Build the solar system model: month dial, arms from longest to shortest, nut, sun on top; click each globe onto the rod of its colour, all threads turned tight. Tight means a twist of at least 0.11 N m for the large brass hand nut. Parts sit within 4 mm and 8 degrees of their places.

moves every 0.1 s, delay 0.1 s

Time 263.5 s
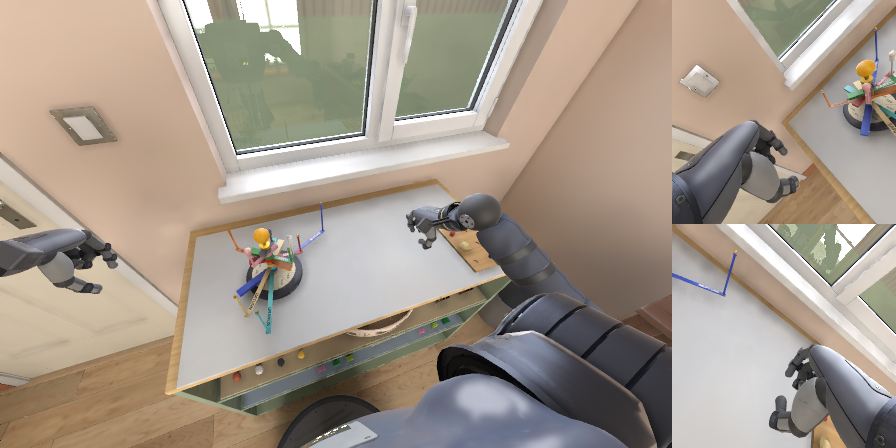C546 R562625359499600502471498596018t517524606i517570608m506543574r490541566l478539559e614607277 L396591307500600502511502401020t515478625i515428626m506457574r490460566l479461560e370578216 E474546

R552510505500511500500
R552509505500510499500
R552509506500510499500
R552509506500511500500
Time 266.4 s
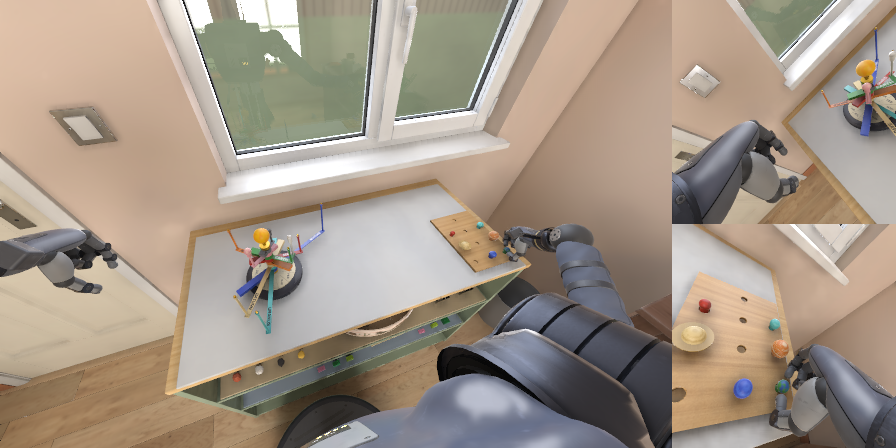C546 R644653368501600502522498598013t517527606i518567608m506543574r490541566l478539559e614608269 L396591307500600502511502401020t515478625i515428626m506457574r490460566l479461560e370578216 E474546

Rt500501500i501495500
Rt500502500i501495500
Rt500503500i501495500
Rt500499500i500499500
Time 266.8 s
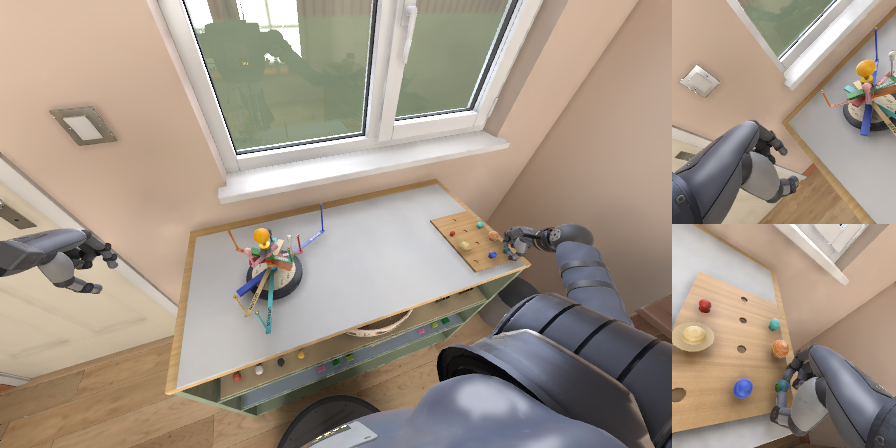C546 R644653368501600502522498598007t518530607i518561608m506543574r490541566l478539559e614608269 L396591307500600502511502401020t515478625i515428626m506457574r490460566l479461560e370578216 E474546

Rt500502498i500497498m500500499
Rt501505497i501495496m500500497r500500497l501500497
R500498500t501508497i501493496
R499490500t500506498i501494497m500500497r500500497
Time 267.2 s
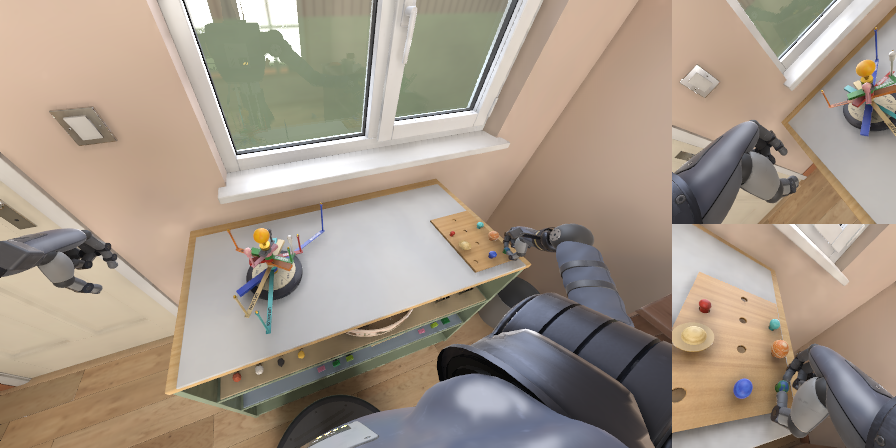C546 R644653368501600502522498598006t518531606i518560607m506544572r490541564l479539558e614608269 L396591307500600502511502401020t515478625i515428626m506457574r490460566l479461560e370578216 E474546

R496480499500499500500t500507497i501492497m500500497r500500497l501500498
R479477497500496500500m500500497l501500498
R461479495500493500500m500500497r500500497l500500498
R451482493500488500500m500500497r500500497l500500498
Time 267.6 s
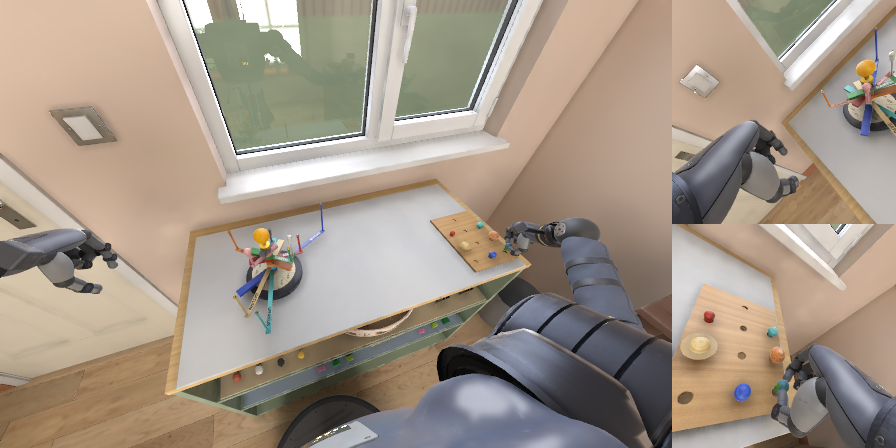C546 R640646368500600502519498598005t518532606i518560608m507544569r490540561l479539555e615607267 L396591307500600502511502401020t515478625i515428626m506457574r490460566l479461560e370578216 E474546

R448484493500484500500
R448486493500481500500m500500497r499501498l500501498
R449488493500480501500
R449489493499480501500
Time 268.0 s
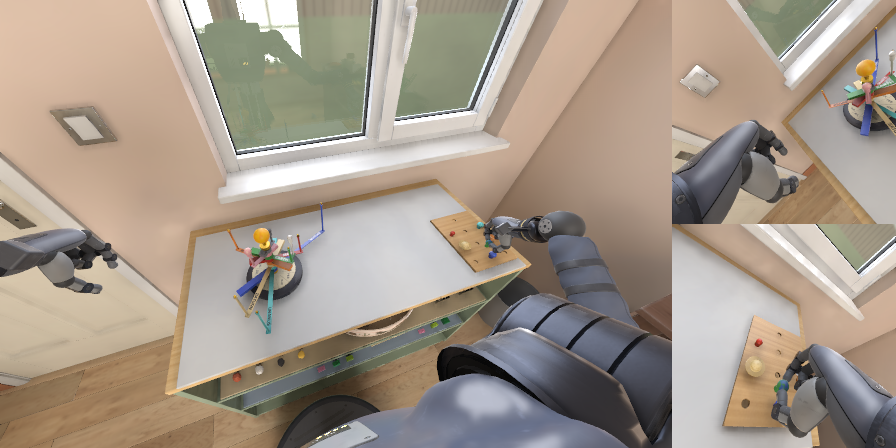C546 R619639365501600503498498600005t518532606i518560608m507544566r490540558l479539553e615608263 L396591307500600502511502401020t515478625i515428626m506457574r490460566l479461560e370578216 E474546

R449489493499481501500m500501498r500501499l500501499
R449488494500481501500
R449488493500480501500
R449488493500480500500r500501499l500501499e506492511
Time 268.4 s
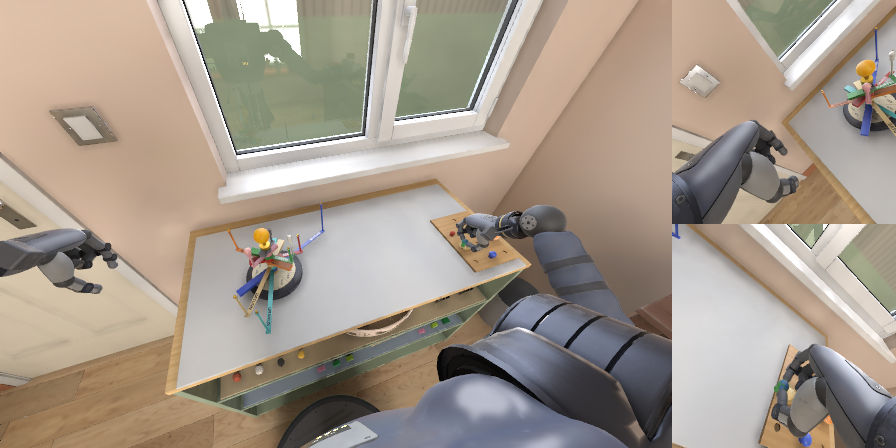C546 R597634362500600502469498595005t518532606i518560608m507544563r490542557l478541552e615607263 L396591307500600502511502401020t515478625i515428626m506457574r490460566l479461560e370578216 E474546

R449489494500481500500
R449489494500481501500
R449488494500481501500
R449488493500481501500
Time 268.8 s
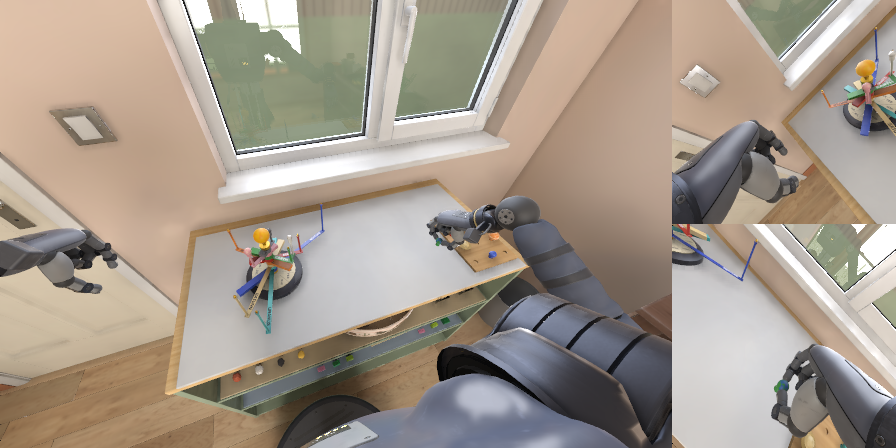C546 R572628359499600502440498580006t518532606i518560608m507545563r490542556l478542551e618603271 L396591307500600502511502401020t515478625i515428626m506457574r490460566l479461560e370578216 E474546

R449488493500480501500
R449488493500480500500
R449488494500481500500
R448488494499481501500
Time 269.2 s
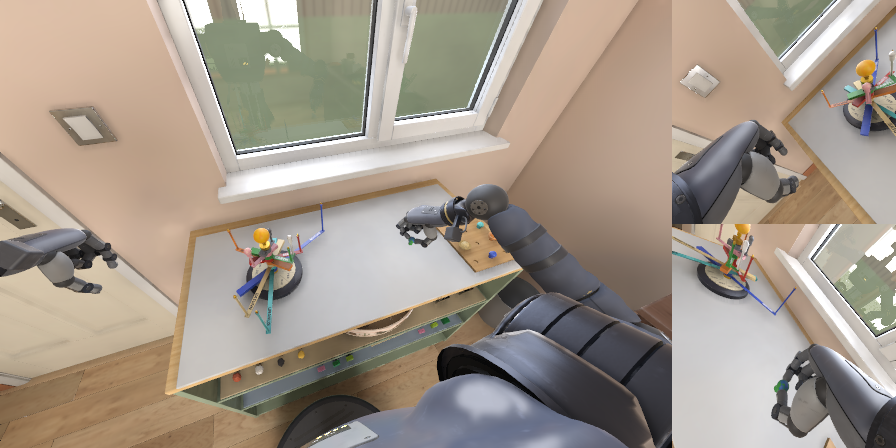C546 R552624356499600502421498562006t518532606i518560608m507545563r490542556l478542551e619599281 L396591307500600502511502401020t515478625i515428626m506457574r490460566l479461560e370578216 E474546

R449488494499481501500
R449488494500481501500e485491542
R449488494500481501500e473505541
R448488494500481501500e462516540
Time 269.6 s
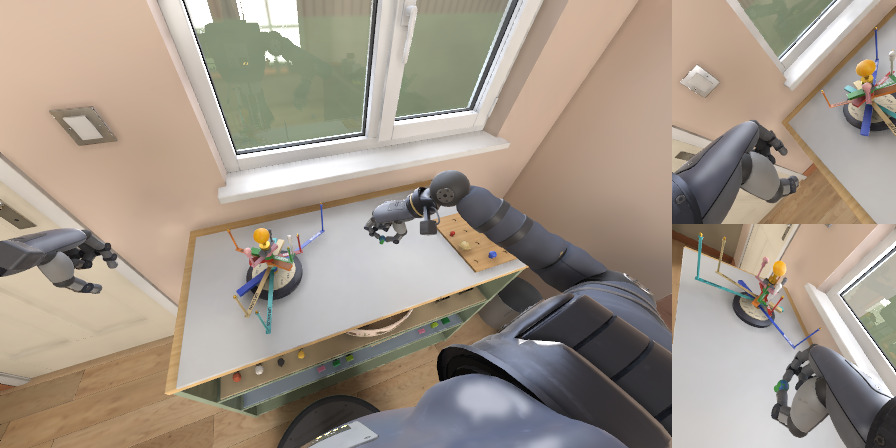C546 R530619352499600501407499537006t518532606i518560608m507545563r490542556l478542551e615592300 L396591307500600502511502401020t515478625i515428626m506457574r490460566l479461560e370578216 E474546

R447488494500481501500e455520538
R448489493500481501500
R448490493500481501500
R447491493500482501500t499506497i502491495r500501500
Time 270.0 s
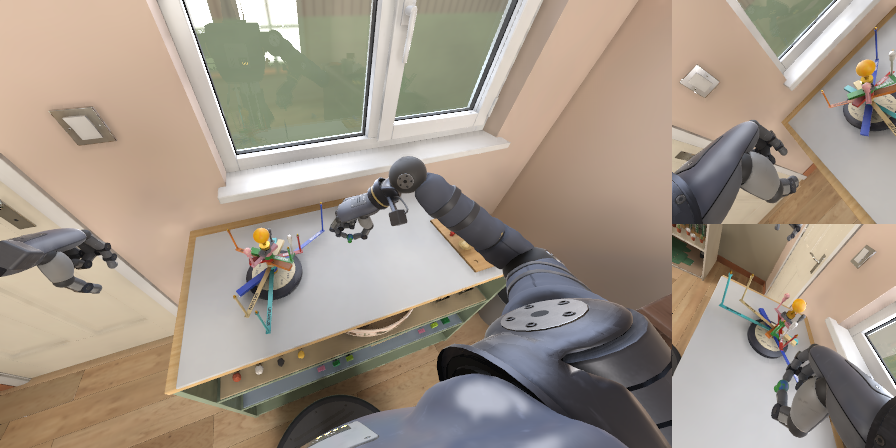C546 R508614349499600500400499509006t518532606i518560608m507545563r490542556l478542551e596599316 L396591307500600502511502401020t515478625i515428626m506457574r490460566l479461560e370578216 E474546

R447493493500484501500
R449496493500488501500
R454499493500493500500
R466501495500497500500
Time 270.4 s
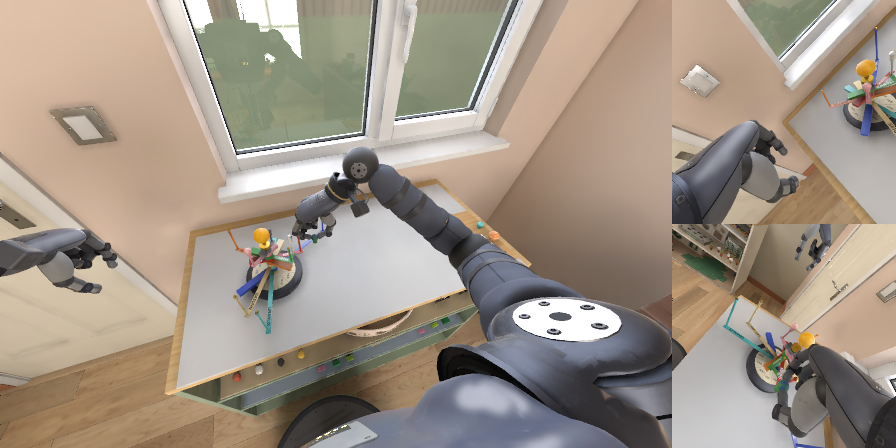C546 R485611346498600499401498485006t517532606i518560608m507545563r490543556l478542551e574601327 L396591307500600502511502401020t515478625i515428626m506457574r490460566l479461560e370578216 E474546

R479503497
R490503498
hold
hold
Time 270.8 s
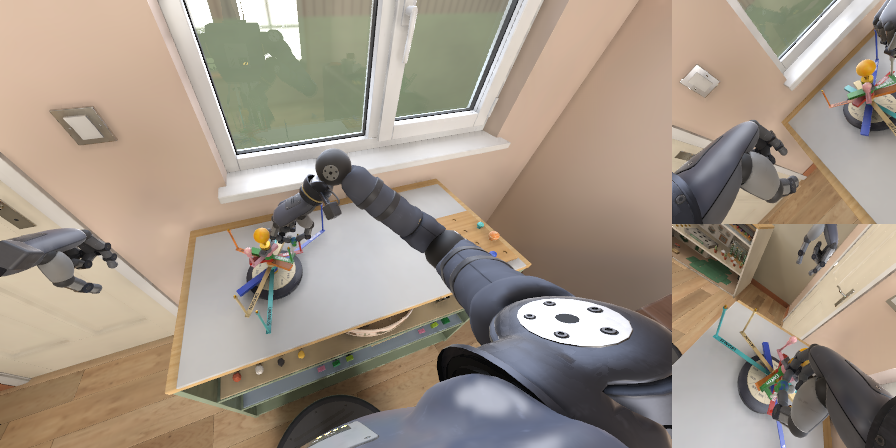C546 R475612345499600499402499483005t517532606i518560608m507545563r490543556l478542551e564602330 L396591307500600502511502401020t515478625i515428626m506457574r490460566l479461560e371578216 E474546

hold
R495499499
R490500498
R490501498
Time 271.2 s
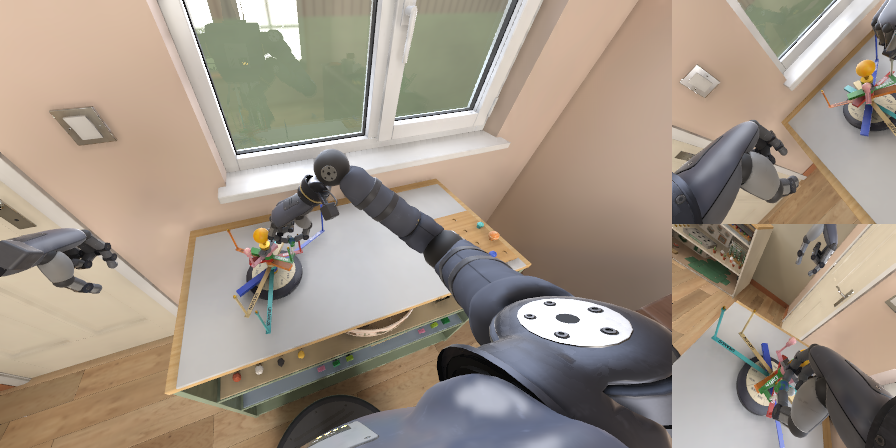C546 R472612344498600499402498483005t517532606i518560608m507545563r490543556l478542551e562602330 L396591307500600502511502401020t515478625i515428626m506457574r490460566l479461560e370578216 E474546

R494503499
R498504499
R500505499
R502505499
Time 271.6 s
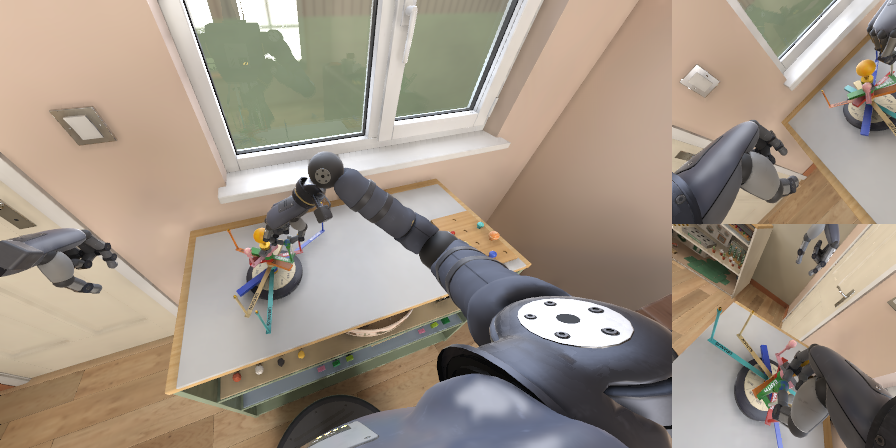C546 R471613344498600499402498483005t517532606i518560608m507545563r490543556l478542551e561603330 L396591307500600502511502401020t515478625i515428626m506457574r490460566l479461560e370578216 E474546

R504505500
R503504500
hold
hold
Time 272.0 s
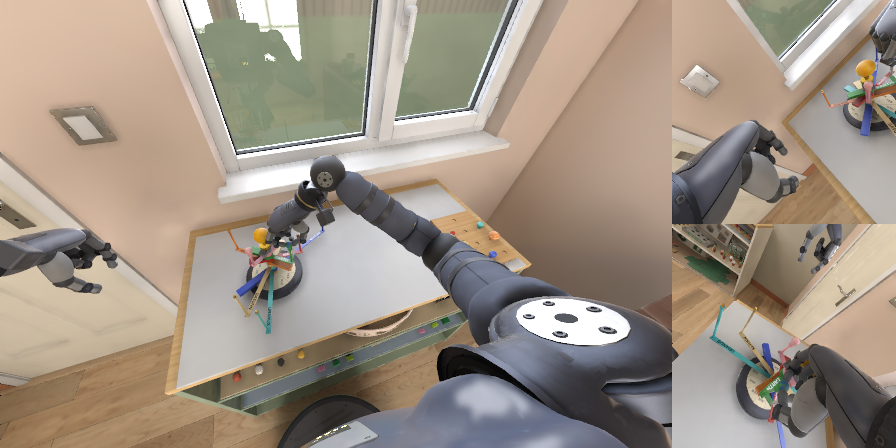C546 R472615344498600499402498483005t517532606i518560608m507545563r490543556l478542551e562604329 L396591307500600502511502401020t515478625i515428626m506457574r490460566l479461560e370578216 E474546

hold
R498498500
R497497501t501504498i501493497
R497498501t500502499i500498499
R499499500t500499500i500501500
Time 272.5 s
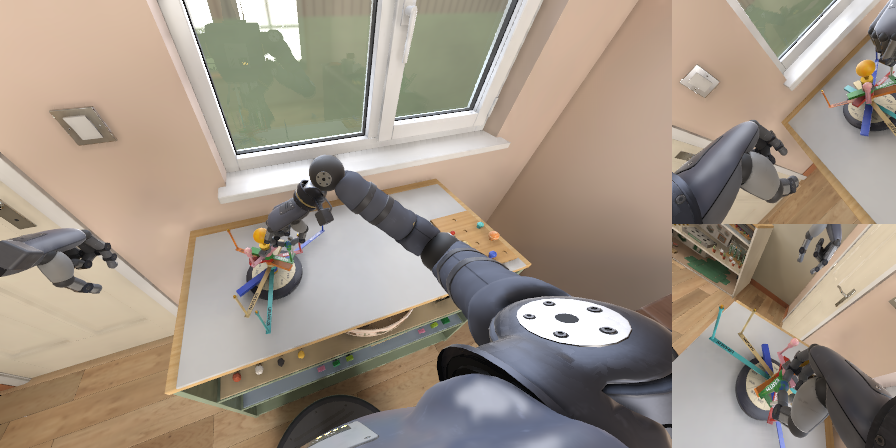C546 R471614344498600499402498483006t517532607i518560608m507545563r490543556l478542551e561603329 L396591307500600502511502401020t515478625i515428626m506457574r490460566l479461560e370578216 E474546

Rt500498500i500502500
Rt500497500i500503500
Rt500497500
hold
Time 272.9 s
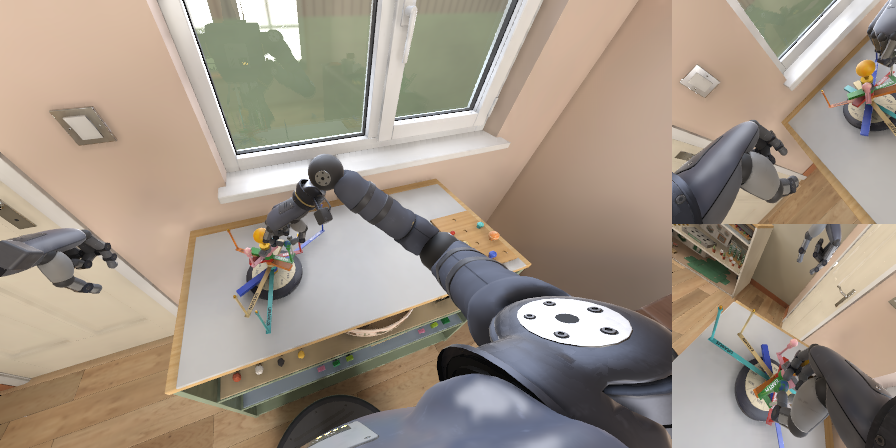C546 R471614344498600499402498483009t517530607i518563608m507545563r490543556l478542551e561603329 L396591307500600502511502401020t515478625i515428626m506457574r490460566l479461560e370578216 E474546

Rt500501500m500499505r500500503l500499501
R500499500t500501500m500499506r500498506l501498505
R500495500m500500507r500499504l500498504
R500491500t500504500i500495500m500500508r500498507l501498507
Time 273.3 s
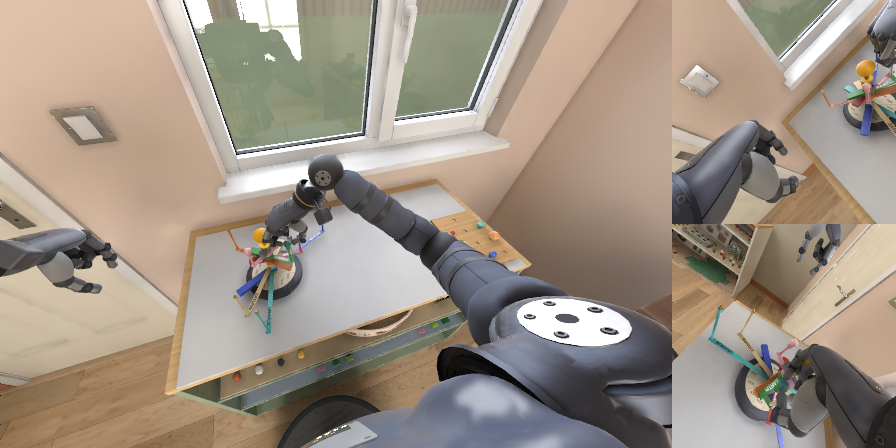C546 R471614344498600499402498483010t518529607i518564608m507544567r490543559l478541552e561603329 L396591307500600502511502401020t515478625i515428626m506457574r490460566l479461560e370578216 E474546

R500491500t500505500
R500494500i500494500
R500497500t500503500i501494500
Ri501494500
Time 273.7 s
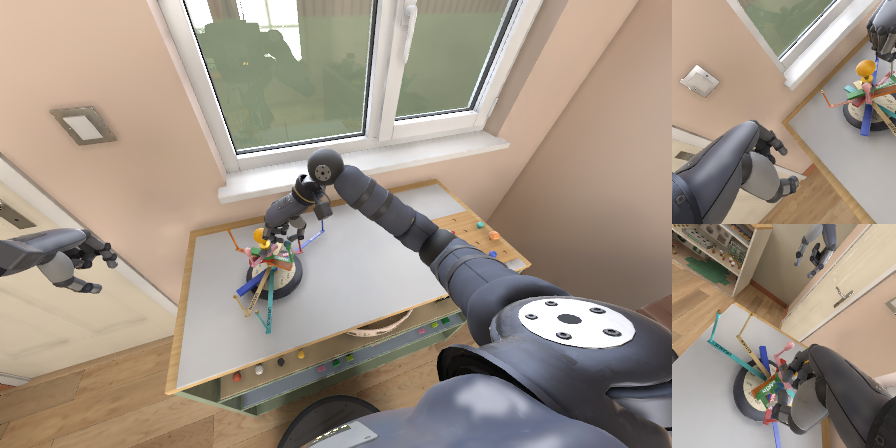C546 R471611344498600499402498483002t518534607i518558609m507543574r490541566l479539559e560602331 L396591307500600502511502401020t515478625i515428626m506457574r490460566l479461560e370578216 E474546

Rt500502499i501494499
Rt500502500
Rt500503500i500497499
Rt500503500
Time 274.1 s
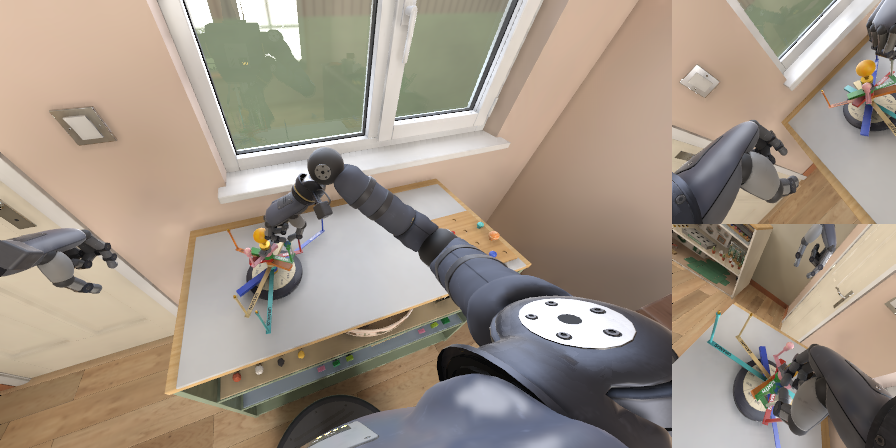C546 R471611344498600499402498483000t518536606i519552608m507544574r490541566l479539559e560602331 L396591307500600502511502401020t515478625i515428626m506457574r490460566l479461560e370578216 E474546

Rt500504500i500499500
R503503499t500505500
R505507498t500505500
R504510499t500502498i500497498m500500498r500500499l500501499
